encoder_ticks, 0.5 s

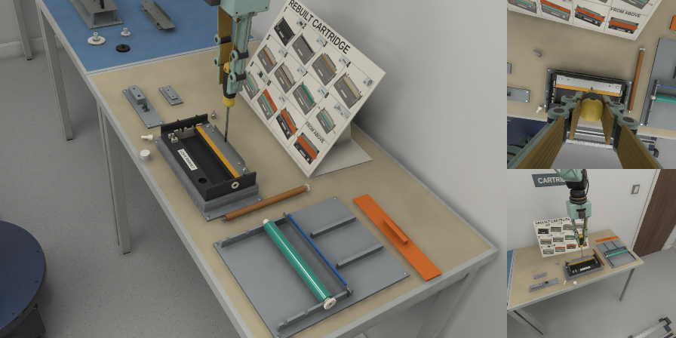R joints 33 27 94 0 59 -34, 666 -417 246, -1 0 -100, 2 -100 0, 30. Torso joints 15. Base. Camera 197 -1220 818, 43 62 -66, 86 -50 8
2425,2359,3122,2045,2714,1662,30,15,0,0,2048

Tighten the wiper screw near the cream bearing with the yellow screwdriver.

2443,2370,3102,2042,2720,1123,21,15,0,0,2048
